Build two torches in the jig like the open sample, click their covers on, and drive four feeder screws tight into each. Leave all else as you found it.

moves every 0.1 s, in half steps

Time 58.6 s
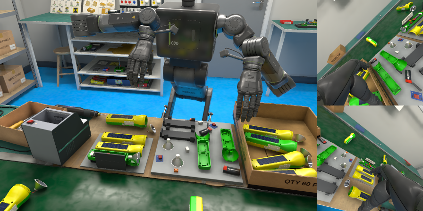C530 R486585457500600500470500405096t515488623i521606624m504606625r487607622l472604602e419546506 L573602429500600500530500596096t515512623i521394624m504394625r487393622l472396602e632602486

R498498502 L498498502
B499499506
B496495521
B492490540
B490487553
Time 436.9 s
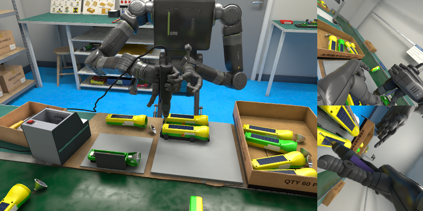C530 R514583421542513410590505543020t620499527i520536583m505531582r486537582l473534582e427590513 L525596458442513420419496558054t515501624i515406625m506456574r490460566l479461559e599620534

hold
R501500502
hold
R501500502
hold
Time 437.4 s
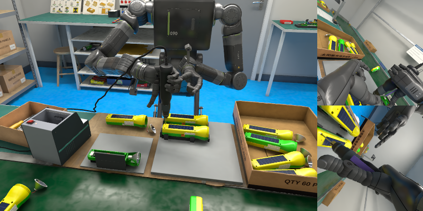C530 R514583422542513410590505543020t620499527i520536583m505531582r486537582l473534582e427590513 L525596458442513420419496558054t515501624i515406625m506456574r490460566l479461559e599620534

R501500502
R503502501
R503504501
R501496502
hold
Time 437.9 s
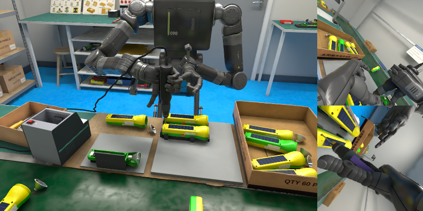C530 R514583422542514410590505543020t620499527i520536583m505531582r486537582l473534582e427590513 L525596458442513420419496558054t515501624i515406625m506456574r490460566l479461559e599620534

hold
hold
hold
hold
R503496501 L495500494t500496500i500504500
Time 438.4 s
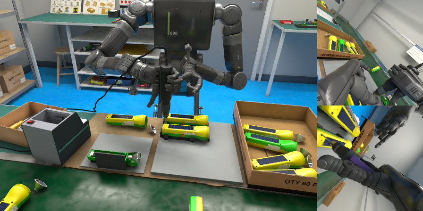C530 R514583422542513410590505543020t620499527i520536583m505531582r486537582l473534582e427590513 L525596458442513420419496558054t515501624i515406625m506456574r490460566l479461559e599620534

R503498501 L485504483t500495500i500505500
R503502501 L468508464t500495500i500505500
R503506501 L453514447t500495500i500505500
R502512499 L442518432t500495500i500505500
R504516498 L438520430501498502500t500495500i500505500
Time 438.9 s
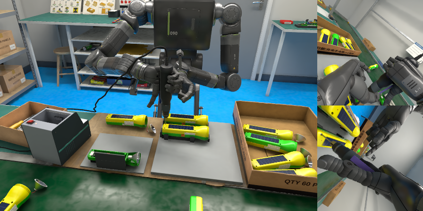C530 R514584421542514410590505543020t620499527i520536583m505531582r486537582l473534582e428590513 L514599446442513420419496558042t515493624i515415625m506456574r490460566l479461559e590620528

R504518498 L448516441t500495500i500505500
R504520500 L461510454t500496500i500505500e460488466
L481506474t500496500i500505500
Lt500497500i500505500
R504520503497500499500 Lt500496500i500505500
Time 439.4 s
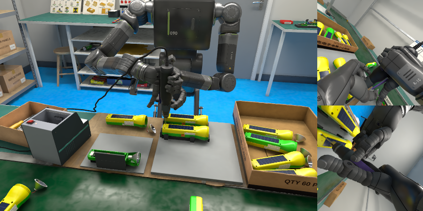C530 R514584421541515410590505543020t620499527i520536583m505531582r486537582l473534582e428589512 L507601438442513419418495558032t515487624i515422625m506456574r490460566l479461559e581617521

L502498499t500496500i500505500
Lt500496500i500505500
Lt500496500i500505500
L502500499t500496500i500501500
Lt500496500
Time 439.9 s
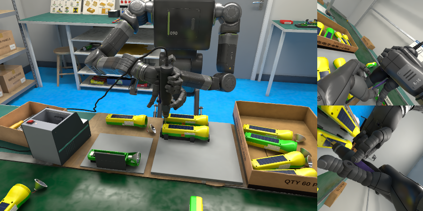C530 R514584421541516410590505542020t620498527i520536583m505531582r486537582l473534581e428589512 L507601438442513419418495558025t515482624i515426626m506456574r490460566l479461559e581617521

R504522505 L502502499t501494499i501508499
Lt501482496i502521495m500500497r500500498l500500498
R504526503 L502504499t502471492i504531490r500500497
R504528503 L502504499t502469491i505532489m500500497r500500497l501500497
R504528503 L502504499t502471491i505533488m500500497r500500497
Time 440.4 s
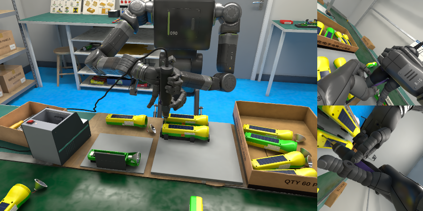C530 R514585421541516410590505542020t620498527i520536583m505531582r486537582l473534581e428589512 L507603438442513419418495557018t516476624i519430625m506456571r490460563l479461557e581618522

R504526503 L502502499m500500497r500500497l501499498
R504524505 L502496499i500532487m500500497r500500497l500500498
R504522505 Lt500470490m500500497r500500497l500500498
hold
Lt504469490m500500497r500499497l500499498
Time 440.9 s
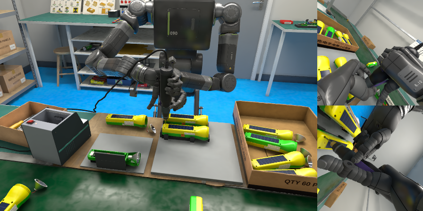C530 R514586421541516410590504543020t620498527i520536583m505531582r486537582l473534581e428590513 L507603438442513419418495558018t514477624i516431625m506456566r491460559l479461554e582618522

hold
hold
R504512505 L503496501t502484496i502516495
R503506505 Lt499500500i500501500m500500501r500501501l500501501
R501500506 L504496503t500501500i500499500
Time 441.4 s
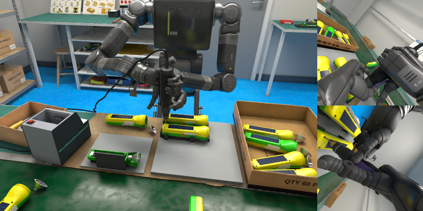C530 R514586421542515410590505543020t620498527i520536583m505531582r486537582l473534582e428590513 L507603438442513420419495558023t513481625i515429625m506456565r491460558l479460553e582618522

R501492506 L509496505t501501500i501499500
R501478506 L519494513i501499500
R499462507 L530492521t502498500i501499500
R487446515496502502500 L539490530t502502499i500492500m500500504r500500503l500500502
R467442529496504502500 L543488535t501509499i500487500m500500506l500500503
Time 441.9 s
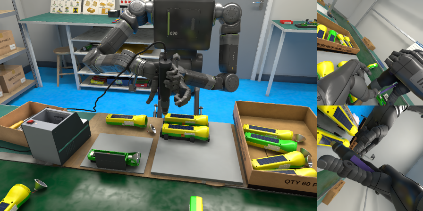C530 R512579423541512409591506541020t620498527i520536583m505531582r486537582l473534582e425588513 L513601442442513419418495558029t515484624i516424626m506457567r491461560l478461554e586619524

R432442554492510502500 L535488532t500514500i499484500m500500506r500500503l501501503
R399446576488514503500 L527490525t500514500i500485500m500500505r500500502l501501503
R374454575489516505500 L514494516r500500502l500500502
R360462559493520503500 L507498510r500500502l500500502
R353472536498522501500 L506500517t500502500i500499500m500500501
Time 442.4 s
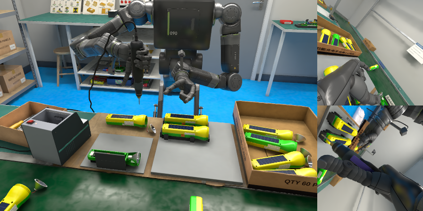C530 R483567439527505404596510528020t620498527i520536583m505531582r486537582l473534582e405578535 L517599447442513419418496558054t515500624i516406626m506457574r491461564l479462558e591619528

R349480522501524502500 L508500532497498499500r499500502l500500501
R344484516501526502500e462458602 L510498550494496501500l500499501e508506527
R345484513501526502500e475468593 L510498564492496502500r500499501e509508533
R345488500501524502500e489484567 L511498570494494501500r500499501e510508540
R350490478501522502500e497498532 L511498570494494501500
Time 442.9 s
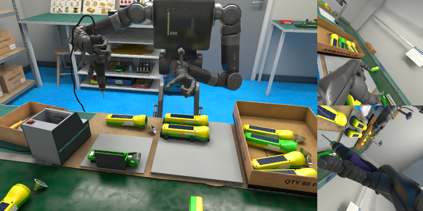C530 R443564441507504400599510508020t620498527i520536583m505531582r486537582l473534582e396570558 L519599461445509417416498555054t515501624i515406626m506457574r490460566l479461559e594621536

R364498451503516501500e506514490 L511498566494496501500
R384506433503512501500e511520457 L510498559494496501500
R417512426e514520440 L508498545494496501500
R445518435503504501500e515520442 L506500532
R472520455e514516458 L504500518
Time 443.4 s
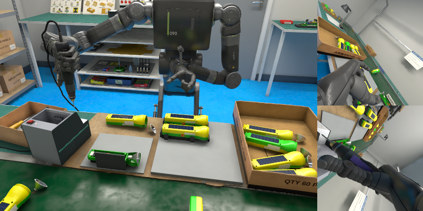C530 R420567426501504400599511501020t620498527i520536583m505531582r486537582l473534582e400576549 L521598474448505415415500553054t515501624i515406626m506457574r490460566l479461559e596622544

R489522476e509512478 L503498507498500501500
R500514491e506506493
R501504497
hold
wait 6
R502498499
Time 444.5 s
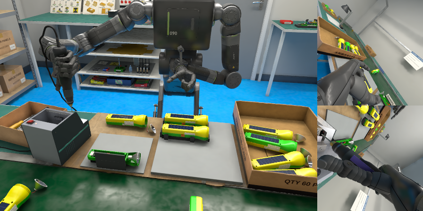C530 R419570424500505400599511501020t620498527i520536583m505531582r486537582l473534582e401578546 L521598474448505415415500553054t515501624i515406626m506457574r490460566l479461559e596622544

R502502499502500499500
R502504499
R503506501
R503506501
R503508501
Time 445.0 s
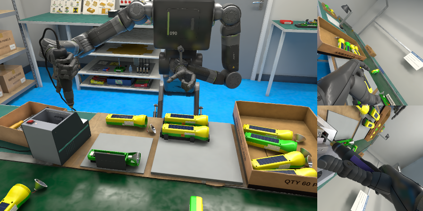C530 R419572424500504400600510501020t620498527i520536583m505531582r486537582l473534582e402579546 L521598474448505415415500553054t515501624i515406626m506457574r490460566l479461559e596622544

R500508500
R503496501
hold
hold
hold
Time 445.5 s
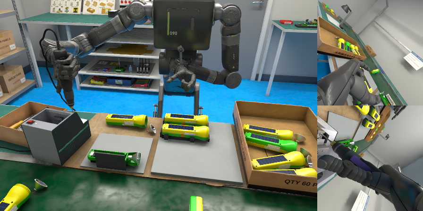C530 R419572424500505400600510501020t620498527i520536583m505531582r486537582l473534582e402579546 L521598474448505415415500553054t515501624i515406626m506457574r490460566l479461559e596622544

hold
hold
R502496499
R502492499
R500480500
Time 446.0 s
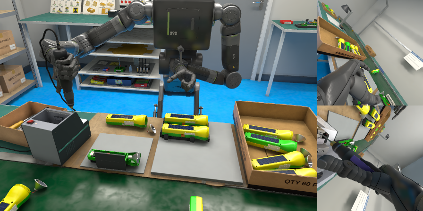C530 R419572424500505400600510501020t620498527i520536583m505531582r486537582l473534582e402579546 L521598474448505415415500553054t515501624i515406626m506457574r490460566l479461559e596622544

R504464503
R516454521
R534456544503498501500
R568470570503496501500
R604484584503492501500
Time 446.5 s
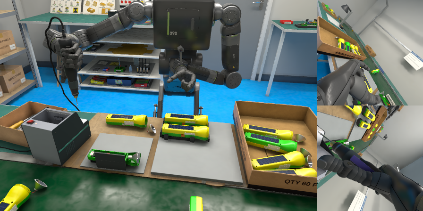C530 R425564431501505400599510501020t620498527i520536583m505531582r486537582l473534582e398573553 L521598474447505415415500553054t515501624i515406626m506457574r490460566l479461559e596622544

R632496575503488501500
R643502550502482499500
R649506521502478499500e504510467
R649508498502474499500e515528433
R655508491503472501500
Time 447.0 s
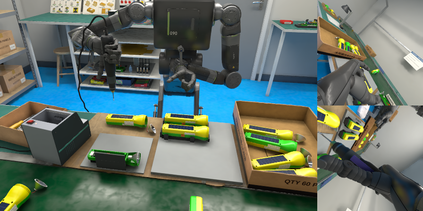C530 R461565443516505401598509516020t620498527i520536583m505531582r486537582l473534582e397571553 L521598474448505415415500552054t515501624i515406626m506457574r490460566l479461559e596622544

R653510492503472501500
R654510494501474502500
R653510497501474502500
R644514505503474501500
R628520513504476503500
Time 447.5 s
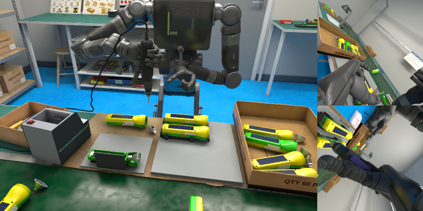C530 R500568442537504407592509538020t620498527i520536583m505531582r486537582l473534582e408581530 L521598474448505415415500552054t515501624i515406626m506457574r490460566l479461559e596622544

R603522518502480504500
R581520517501486502500
R552520513503490501500
R530522508
R512522501
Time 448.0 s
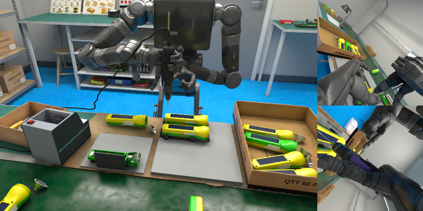C530 R518575446547505412587509548020t620498527i520536583m505531582r486537582l473534582e417587523 L521598474448505415415500553054t515501624i515406626m506457574r490460566l479461559e596622544

R504520500
hold
hold
R502498499
hold
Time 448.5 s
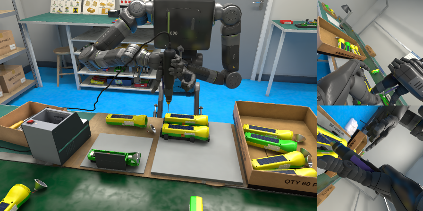C530 R518578446548505412587509548020t620498527i520536583m505531582r486537582l473534582e417589524 L521598474448505415415500553054t515501624i515406626m506457574r490460566l479461559e596622544

R502498499502500504500
hold
hold
hold
hold
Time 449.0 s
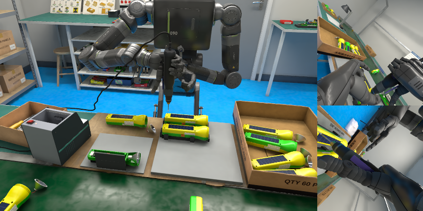C530 R518578446547505412587510548020t620498527i520536583m505531582r486537582l473534582e417588524 L521598474448505415415500553054t515501624i515406626m506457574r490460566l479461559e596622544

hold
R500498500
hold
hold
hold
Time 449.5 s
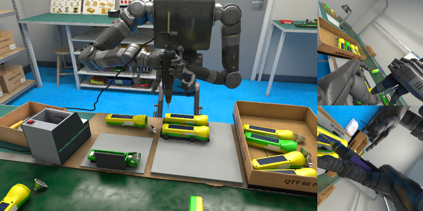C530 R518578446547505412587510548020t620498527i520536583m505531582r486537582l473534582e417588524 L521598474448505415415500553054t515501624i515406626m506457574r490460566l479461559e596622544

hold
R502498499
hold
hold
hold
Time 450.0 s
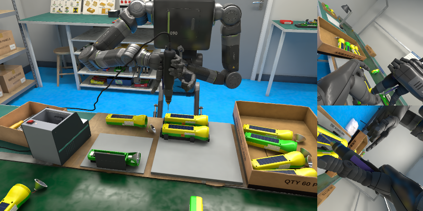C530 R518578446547505412587510548020t620498527i520536583m505531582r486537582l473534582e417588524 L521598474448505415415500553054t515501624i515406626m506457574r490460566l479461559e596622544

R499498498
R499500498
R499502498
R502504499
R502506499
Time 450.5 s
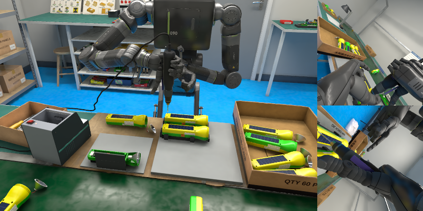C530 R518579446547505412587510548020t620498527i520536583m505531582r486537582l473534582e417589524 L521598474448505415415500553054t515501624i515406626m506457574r490460566l479461559e596622544

R502508499
R502508499
R502506499
R502506499
hold
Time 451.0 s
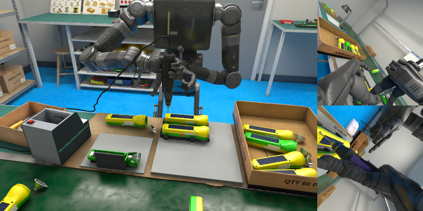C530 R518581445547505412587510548020t620498527i520536583m505531582r486537582l473534582e418590525 L521598474448505415415500553054t515501624i515406626m506457574r490460566l479461559e596622544

R503502501
R503502501
R503504501
R502506499
R502498499
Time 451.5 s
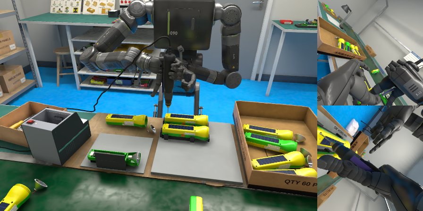C530 R518581446547505412587510548020t620498527i520536583m505531582r486537582l473534582e418590525 L521598474448505415415500553054t515501624i515406626m506457574r490460566l479461559e596622544

hold
hold
hold
hold
hold
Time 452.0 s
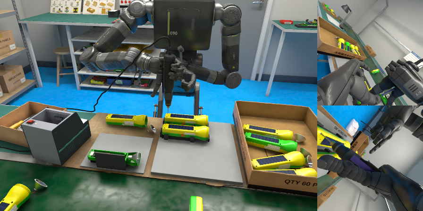C530 R518582445547505412587510548020t620498527i520536583m505531582r486537582l473534582e418590525 L521598474448505415415500553054t515501624i515406626m506457574r490460566l479461559e596622544

R501496502 L497500495t500498500
R499498503 L491502486t500494500i499504500
L481506474t500494500
R500502500 L471510461t500494500i500504500
R501506497 L462510452501500502500t500494500i500503500
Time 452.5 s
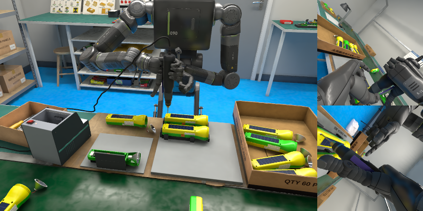C530 R518582446547505412587510548020t620498527i520536583m505531582r486537582l473534582e418590525 L517600469448505415415501552046t515495624i515410626m506457574r490460566l479461559e592622542

R503510496 L461512450t500495500i500504500
R504512498 L467510458503502501500t500495500
R504516498 L478508468t500495500i500504500
R504518498 L489504481t500496500i500504500
R504520498 Lt500497500i500504500
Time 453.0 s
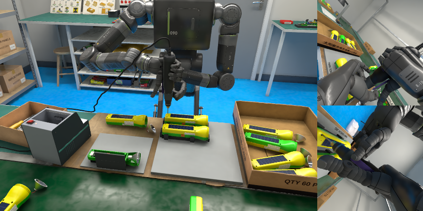C530 R518583445547506412587510548020t620498527i520536583m505531582r486537582l473534582e418590525 L510602460447505415415499553036t515487624i515416626m506457574r490460566l479461559e584621536

R504520500 Lt500497500i500504500
R504520500 Lt500497500i500504500
Lt500497500i500505500
R504520500497498499500 Lt500497500i500505500
L501500497t500496500i500505500
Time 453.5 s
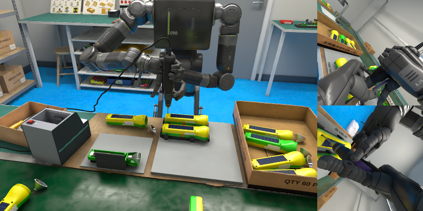C530 R518583445547507412587510548020t620498527i520536583m505531582r486537582l473534581e418590524 L510602460447505415415499553029t515484624i515423626m506457574r490460566l479461559e584622536

Lt500501500i500506500
R503522501 L501502497i500506500
R503524501 L503504496i500506500e504498494
R503526501 L503504496t501495500i501506499
R504528500 L503504496t501482497i502518495m500500498r500500498l500500498
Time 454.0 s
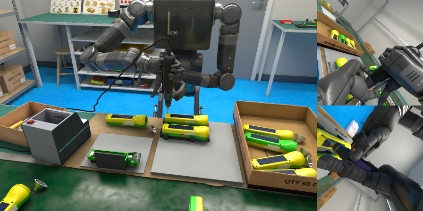C530 R518583445548507412587510548020t620498528i520536583m505531582r486537582l472534581e418590524 L510603460447505415415499553026t515484624i515429626m506457574r490460566l479461559e585621535

R504530500 L503506496t502470493i504528490m500500497r500500497
R504532500 L503506496t502468491i504531488m500500497r500500497l501500497
Lt502470491i505532487m500500497r500500497
L502504499m500500497r500500497l501499498
R504526503 Lm500500497r500500497l501499498
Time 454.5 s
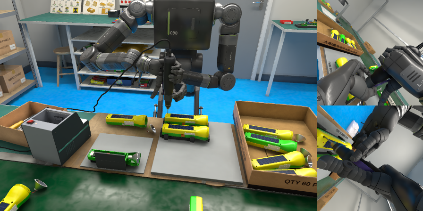C530 R518584445548508412587510548020t620498528i520536583m505531582r486537582l472534581e418590525 L510604459447505415415499553018t515478624i515432625m507457570r490460561l479460556e585621535

Lt503470490m500500497r500500497l500500498
Lm500500497l500500498
Lm500500497r500499497l500500498
hold
R503514501 Lt502485496i503517495r500500499
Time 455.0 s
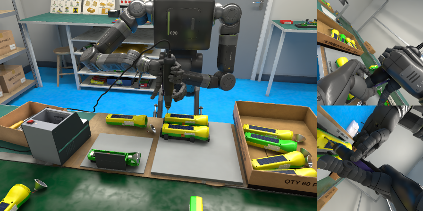C530 R518585445548507412587510548020t620498528i520536583m505531582r486537582l472534581e418591525 L510604460447505416415499553018t514478624i515432625m507457565r490459557l479460553e585621536

R504508503 Lt501500500i500501500m500500502r500501501l500500501
R502502504 L504496500t500501500i500499500m500500502
R502498504 L505496502t501500500i500499500r500500501
R500486504 L512496507t501498500i500499500
R501472502 L524494518t502498500i500498500
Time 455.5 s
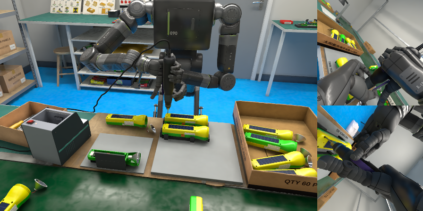C530 R518584446548506412587510548020t620498528i520536583m505531582r486537582l473534582e418591526 L510603460447505416416499553027t512485624i514429625m507457567r490460559l478460553e586621536

R491456500498502501500 L533492529t502502500i500491500m500500503r500500502l500500502
R476446496499504503500 L539492535t502507499i501486500m500500505
R441444488501512502500 L536490534t501514500i501483500m500500505r499499504
R396444476501520502500 L530492530t500514500i500485500m500500504r500500504l500500502
R365456475501526502500 L520494519t500509500r500500504
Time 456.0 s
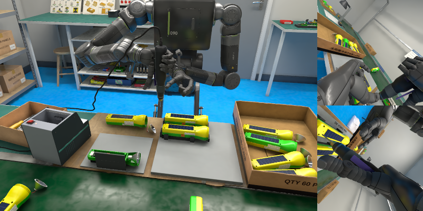C530 R506572443541505409591510541020t620498527i520536583m505531582r486537582l473534582e411583528 L519601468447505416415499553048t515497624i515410626m507457572r490460563l478460556e593622542

R350464482501528502500 L511498510i500496500l500500502
R347472494501526502500 L510494502500502500500m499500501r500500502
R347478503501526502500 L517488499500504500500l500500502e524496489
R347484508501526502500 L521486497497506499500m500500501l501501502e527494487
R348484510503526501500
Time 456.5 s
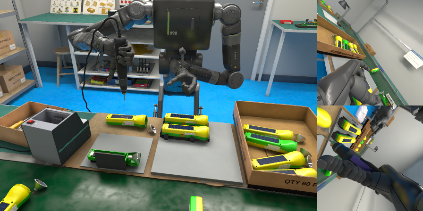C530 R466565442519505402598510519020t620498527i520536583m505531582r486537582l473534582e397570550 L522599469445505417417500555054t515501624i515406625m506457574r490460566l478460559e598621541

R347486499503524501500e485478576 L506496499
R348490483501522502500e499502545
R358498461501520502500e506518508 L502500499
R377502441501514502500e509520472
R407510429502508499500e512522446
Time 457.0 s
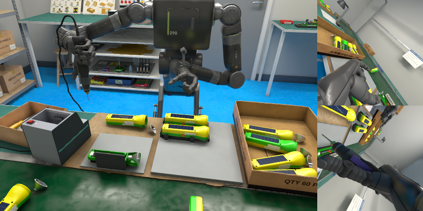C530 R429564436502504400599511503020t620498527i520536583m505531582r486537582l473534582e397571557 L522599469444505417417500556054t515501624i515406625m506457574r490460566l479461559e599621541

R434516429503506501500
R461520445
R482522466503502501500
R497520484
hold
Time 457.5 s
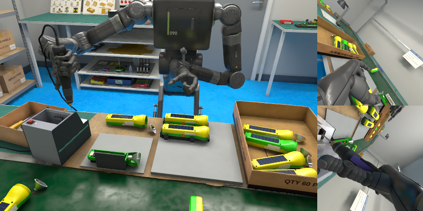C530 R419569424500504400599510501020t620498527i520536583m505531582r486537582l473534582e401576546 L522599469444505417417500556054t515501624i515406625m506457574r490460566l479461559e599621541

hold
hold
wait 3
R503496501504500500500
hold
hold
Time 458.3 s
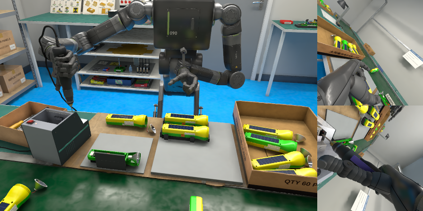C530 R419570424500505400599510500020t620498527i520536583m505531582r486537582l473534582e401576546 L522599469444505417417500556054t515501624i515406625m506457574r490460566l479461559e599621541

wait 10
R503498501
R503500501
R501502502
R501504502
R503504501
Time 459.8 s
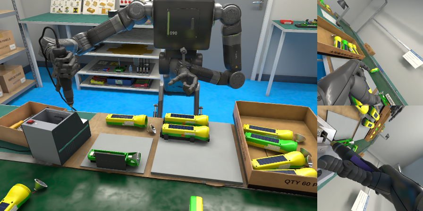C530 R419571424500505400599510500020t620498527i520536583m505531582r486537582l473534582e401577546 L522599469444505417417500556054t515501624i515406625m506457574r490460566l479461559e599621541

R503504501
R502504499
R503504501
R503504501
R503496501
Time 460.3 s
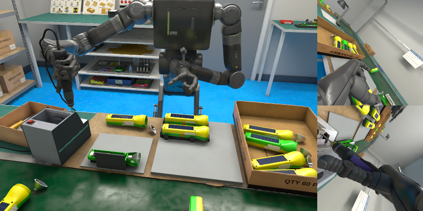C530 R419572424500505400599510500020t620498527i520536583m505531582r486537582l473534582e401577546 L522599469444505417417500556054t515501624i515406625m506457574r490460566l479461559e599621541

hold
hold
hold
hold
hold
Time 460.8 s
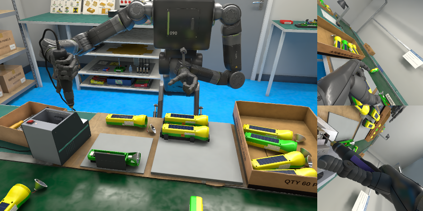C530 R419572424500506400599510500020t620498527i520536583m505531582r486537582l473534582e401577546 L522599469444505417417500556054t515501624i515406625m506457574r490460566l479461559e599621541

R502480499500500500500
R504462503
R514450520
R533454542503498501500
R568470570503496501500
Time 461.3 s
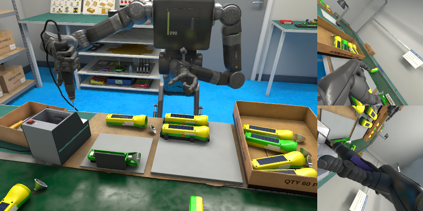C530 R421565428500505400600510501020t620498527i520536583m505531582r486537582l473534582e398573550 L522599469444505417417500556054t515501624i515406625m506457574r490460566l479461559e599621541

R601484583503492501500
R629496572503488501500
R641500546500484500500
R646508515502478499500
R647508493502476499500e516532431
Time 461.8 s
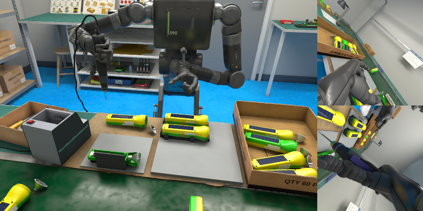C530 R453564442511505401599510512020t620498527i520536583m505531582r486537582l473534582e395567557 L522599469444505417417500556054t515501624i515406625m506457574r490460566l479461559e599621541

R648508481503474501500e526544410
R651510482503474501500e536544402
R652510484501474502500e545540397
R652510486501474502500e554540399
R640514492503476501500e559536408
